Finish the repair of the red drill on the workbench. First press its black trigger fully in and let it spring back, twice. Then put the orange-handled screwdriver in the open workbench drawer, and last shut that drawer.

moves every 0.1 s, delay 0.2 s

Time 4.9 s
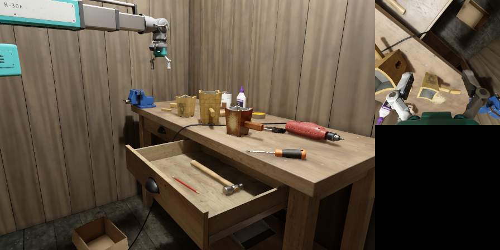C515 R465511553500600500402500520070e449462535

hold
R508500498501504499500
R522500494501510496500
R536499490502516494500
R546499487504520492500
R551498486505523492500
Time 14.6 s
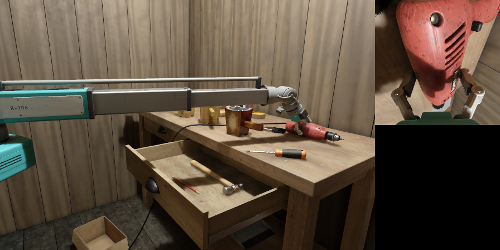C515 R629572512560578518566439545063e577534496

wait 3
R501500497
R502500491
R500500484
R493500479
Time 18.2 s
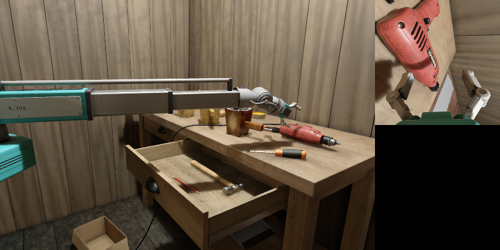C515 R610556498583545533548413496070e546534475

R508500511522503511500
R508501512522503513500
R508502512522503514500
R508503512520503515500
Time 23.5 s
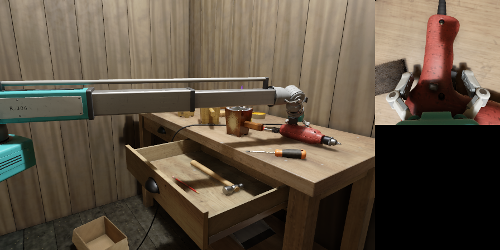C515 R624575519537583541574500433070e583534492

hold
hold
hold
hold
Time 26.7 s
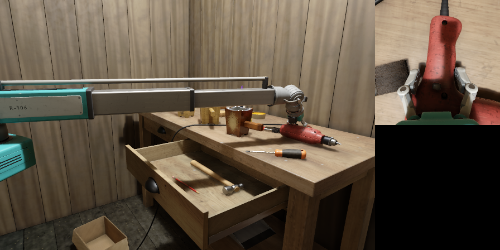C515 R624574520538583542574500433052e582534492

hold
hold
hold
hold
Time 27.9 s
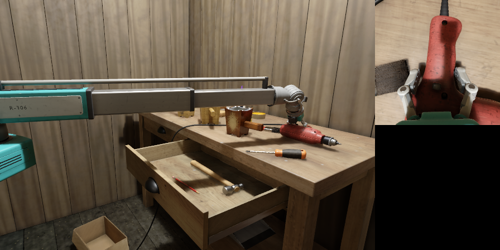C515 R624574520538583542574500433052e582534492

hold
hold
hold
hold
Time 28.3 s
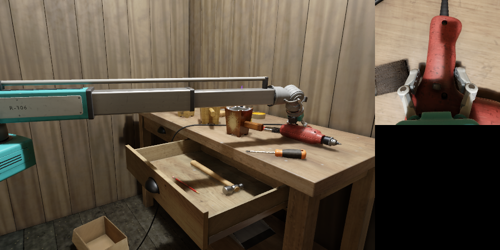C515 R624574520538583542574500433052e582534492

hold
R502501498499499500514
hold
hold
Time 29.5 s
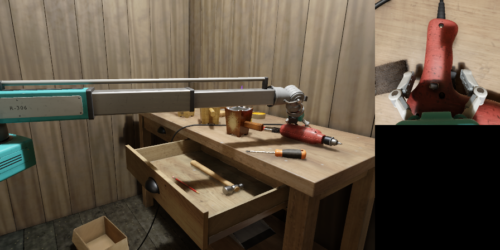C515 R624572519542578547575500433066e580534489

R495477494514501487500
R491477488513503488500
R485481480510507490500
R479486475506510493500
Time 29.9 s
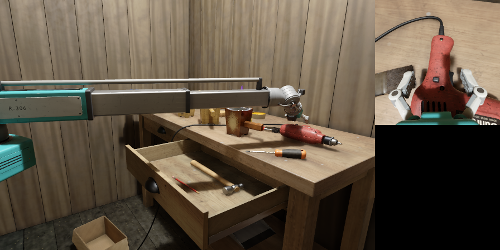C515 R622563517555559559573500432066e571535481

R476491472504511496500
R475496472502510499500
R475502473499508502500
R478508476496507505500
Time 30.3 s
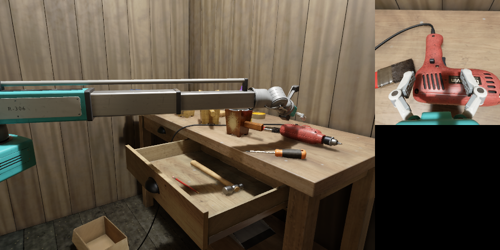C515 R612559505568551554562500422066e555535472

R484517484492504510500
R491523492490502514500
R496524497489501516500
R500522499490500515500
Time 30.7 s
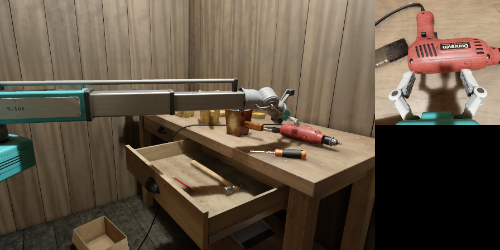C515 R604566497563564543557500418066e550535470

R505517503492500513500
R511512507494500510500
R515506511496500505500
R517502512
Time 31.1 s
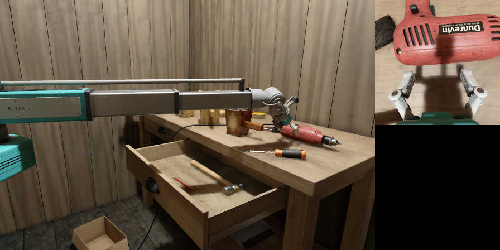C515 R607573498550580534556500417066e559534475

R519500513500500500497
R520500514
R518500513
R516501511
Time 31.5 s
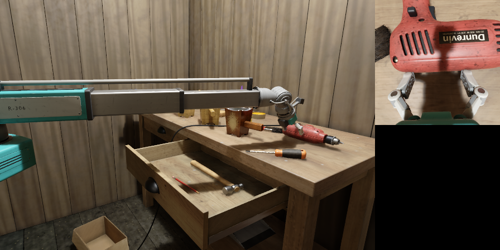C515 R613574503548581534557500418066e566534480

R514501509
R511501507
R507501505
hold
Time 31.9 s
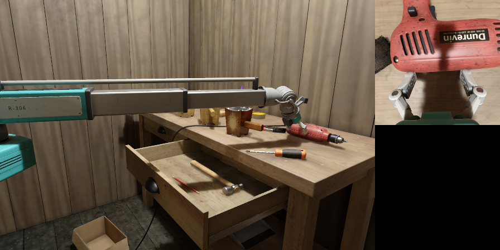C515 R618574506548581534557500418065e571534483

hold
hold
hold
hold
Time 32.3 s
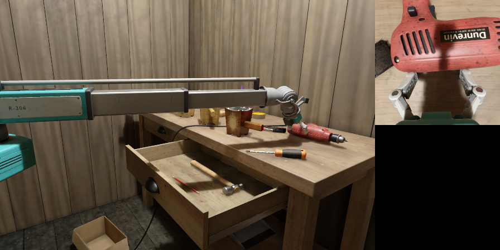C515 R619574507548581534557500418065e572534484

hold
R497495497503501495489
R492488493506500490500
R489481490505498484500
R489479489502496481500
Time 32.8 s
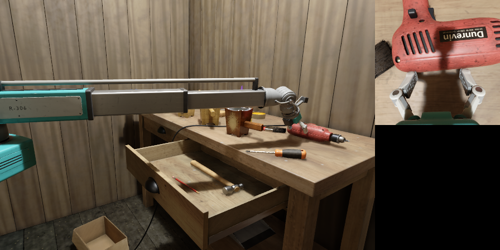C515 R617570505556574538557499418058e567534481

R489485487494493482500
R489491483486490484500
R489496482482489487500
R489498482481490489500
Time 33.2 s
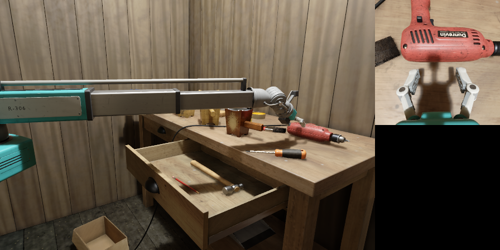C515 R612565499568562538564474428054e556534475

R489499482479490490500
R489500483479490490500
R489500483479491491500
R489500482478491493500
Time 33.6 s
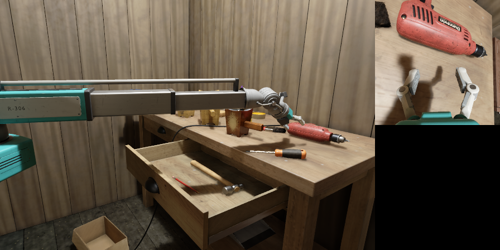C515 R607565491573561529567444451054e548534471

R489500482477490494500
R490501483478490494500
R490502483478490495500
R489502483477490496500
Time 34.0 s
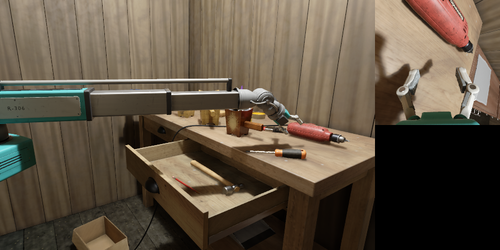C515 R602565483576562519565426484054e542534468

R489501483477490497500
R489501483477490499500
R490502483477490500500
R490502483478490500500
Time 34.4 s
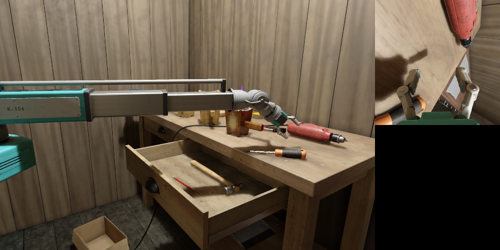C515 R598566476576564510562423516054e537534465

R490504483478490501500
R490504483477490502500
R490503483477490502500
R489502483478490503500
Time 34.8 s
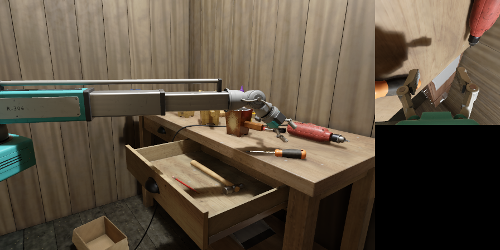C515 R594567469575567499558436551054e533534463

R490502483478489504500
R490503483478489505500
R490502482478489506500
R490502483479490506500
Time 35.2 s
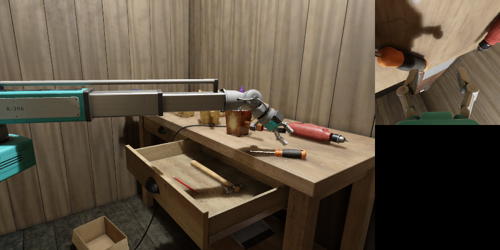C515 R589568461572569489549461578054e530534461

R491501485481491506500
R493501488484492505500
R494500490487493504500
R495500492490495504500
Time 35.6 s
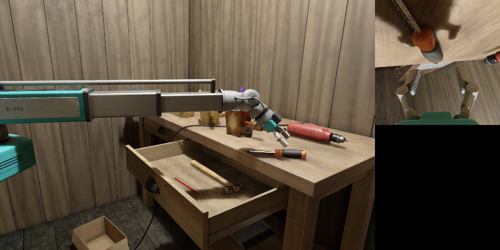C515 R585568454568570479539490592054e528534459

R497500496495497502500
R500500499498499501500
hold
hold
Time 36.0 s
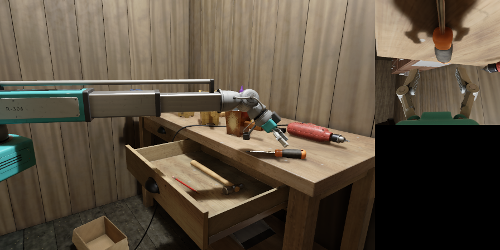C515 R584569452567570475534501594054e527534459

R501504502501499503500
R502509504501498508500
R504513505501497511500
R504514505503497513500
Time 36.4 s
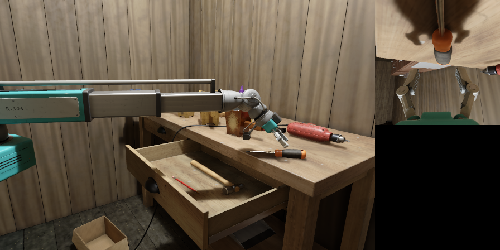C515 R585570453563574477533502594054e530534459

R503513502504498514500
R503512500504499512500
R502510500504500510500
R502507500503501508500
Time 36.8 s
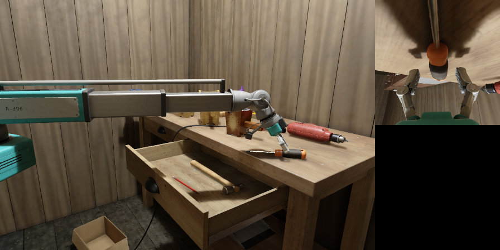C515 R586576454549586482529503596054e538534458

R502504499502501507500
R501504499502500506500
hold
hold
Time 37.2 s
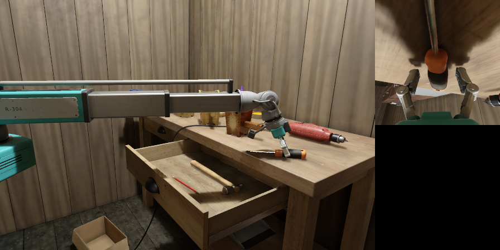C515 R587579454539591486530503595054e544534456

hold
R500500500500500500460
R500500500500500500460
R500500500500500500460
R500500500500500500460
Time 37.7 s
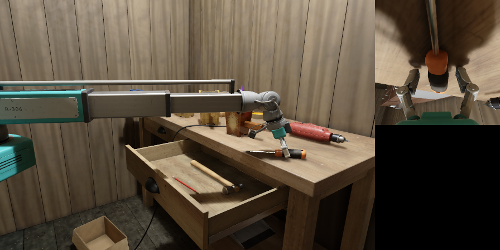C515 R587579454538591486529502596048e544534456

R500500500500500500460
hold
hold
hold
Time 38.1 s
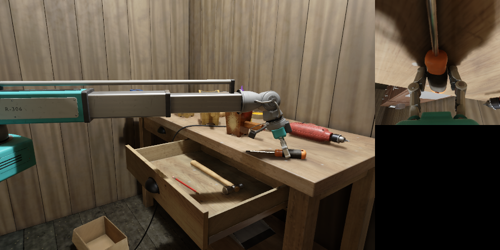C515 R587579454538591486529502596032e544534456

hold
hold
R500497499
R500491499e500491500
R500483500e500484500
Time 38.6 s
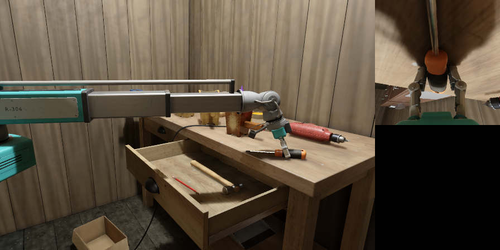C515 R587579454538591486529502596032e544534456

R500478501e500480501
R500478500e500479500
R500485500e500485500
R500494500
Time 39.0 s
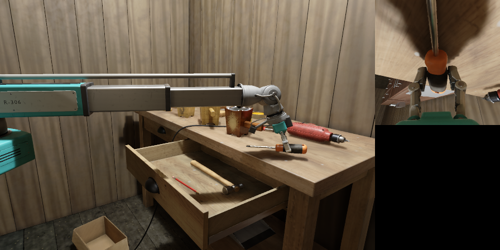C515 R587570454538591486529502596032e544526456

hold
hold
hold
R488499506
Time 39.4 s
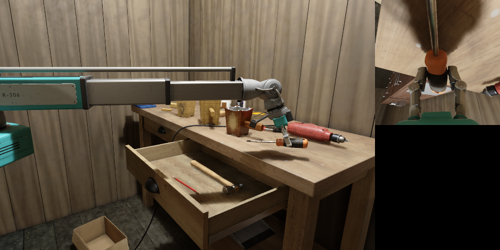C515 R587569454538591486529502596032e544524456

R474499512500499500500
R462499517
R456500520500499500500
R453500523500498500500
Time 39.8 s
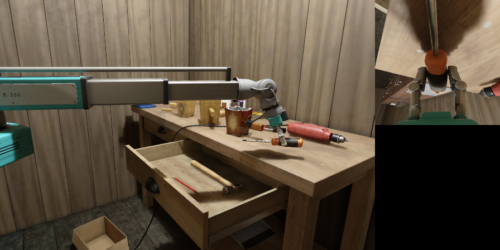C515 R579569457538591486529503596032e534524460

R453500523
R453501522
R453501522500499501500
R453500522500498501500
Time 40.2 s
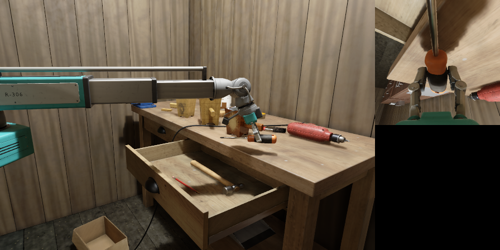C515 R556569468539591487527503596032e514524468

R454499522501498500500
R453500522501498500500
R453500522
R454500522500499500500
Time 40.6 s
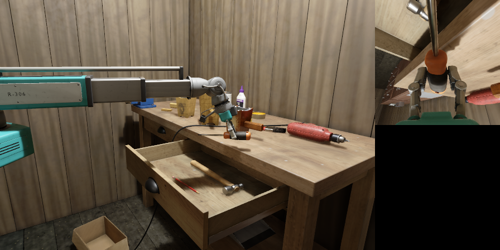C515 R538569476539591488524502597032e493524475

R454500523500498500500
R453500522500498501500
R454500521500498501500
R459500519
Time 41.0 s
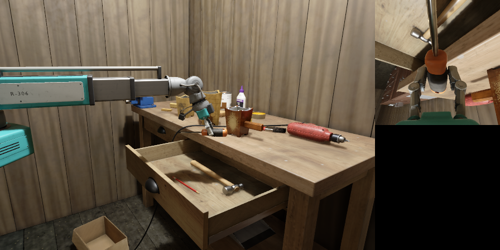C515 R515569487539591489522502598032e473524483

R465500517500499500500
R472500514
R478500511
R488500506
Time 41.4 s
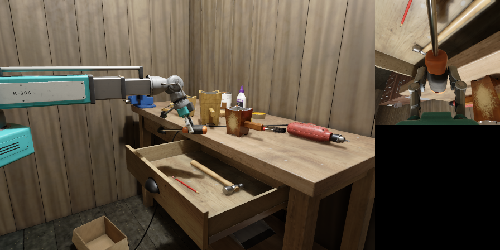C515 R499569495540591489520503598032e458524488

hold
hold
hold
R500500499500499500500
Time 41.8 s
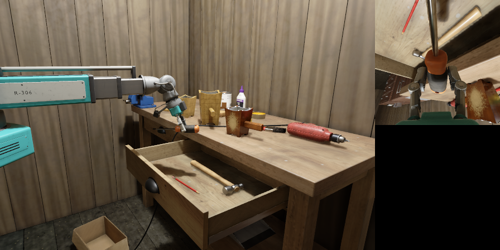C515 R495569496540591489520503598032e455524489

R500501499
R500505500e500506500
R500511500e500511500
R500516500e500517500
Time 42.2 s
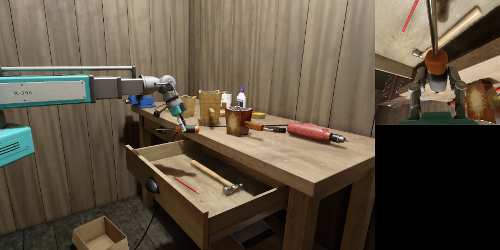C515 R496570496540591490519503598032e455525489

R500521500e501519500
R500525500e502522500
R500528500e503522499
R500528500e502522500
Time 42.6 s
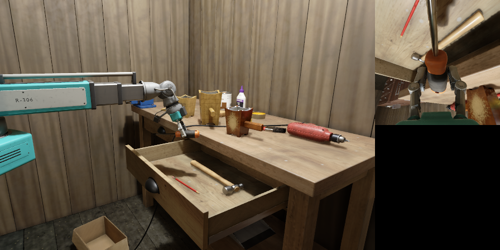C515 R496577496539591490519503598032e455534489

R500528500e501521500
R499527500e500521500
R499526500e500522500
R500527500e501522500
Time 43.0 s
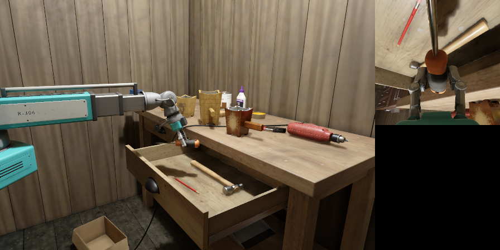C515 R496588496538592490519503598032e456544489

R500527500e501522500
R500526500e501521500
R500527500e501522500
R500527500e501522500
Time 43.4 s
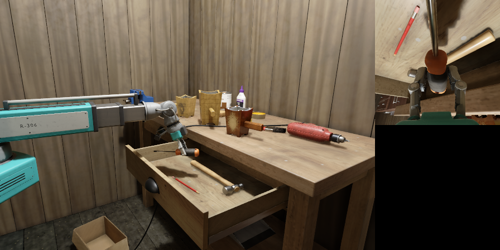C515 R496598496538592490519503598032e455554489

R500527500e501521500
R500527500e500522500
R500527500e500522500
R500526500e500522500
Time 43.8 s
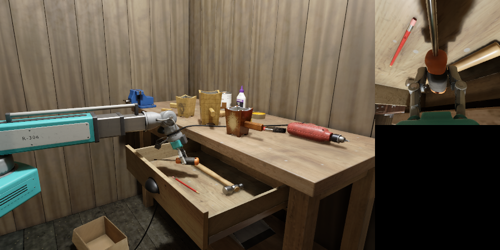C515 R496608496538592490519502598032e456564489

R499523500e499522500
R499518500e497520500
R500511500e499512500
hold
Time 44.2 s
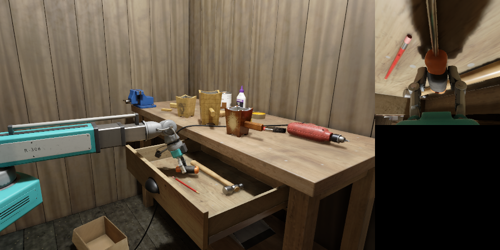C515 R495618496539591490519503598032e455573489

hold
R500500500500500500518
hold
hold
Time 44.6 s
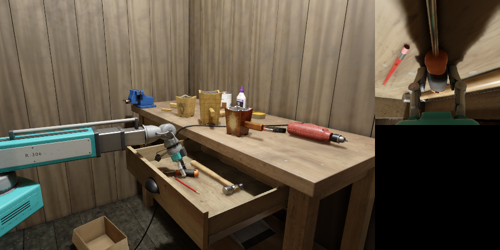C515 R495619496540591490519503598032e455574489

hold
hold
hold
hold
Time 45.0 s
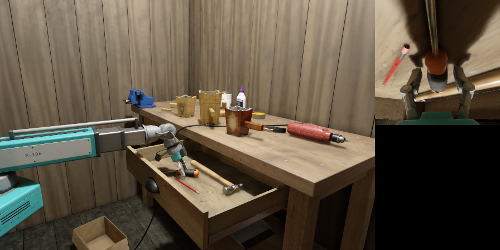C515 R495619496540591490519502598050e455574489

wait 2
R499497501499500496500
R497493501498500490500
R494487502498501484500
R492480504498501480500
R492478506503501479500
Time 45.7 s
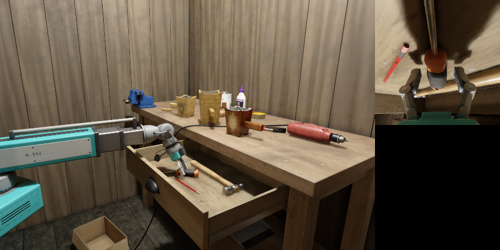C515 R494616497552585488520502598050e448574490

R493480507511500480500
R495483508517499483500
R496484510521499487500
R497485510523499490500
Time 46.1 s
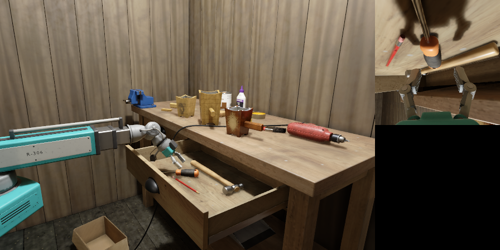C515 R491608499572569495520486597050e435574487

R497485510523498492500
R498485510523497494500
R498484512524497496500
R499485513524496498500
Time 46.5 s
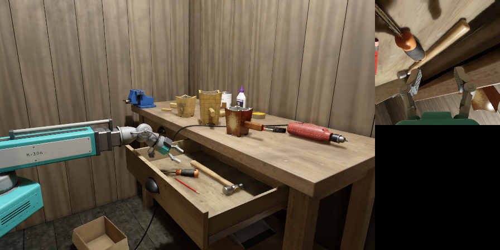C515 R490601504581554521513448584050e430574481

R500487514524496500500
R501490515523495503500
R502492517522494506500
R503493517521494508500
